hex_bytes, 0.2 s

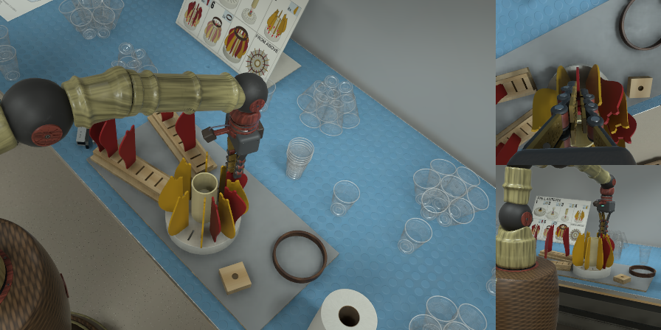R 68 1047 731, -1 100 -1, 37 0 -93, 3. Base. Camera 2096, 8 81 58, 100 -9 0

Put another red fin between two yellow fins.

800800800800800800DD0800800800
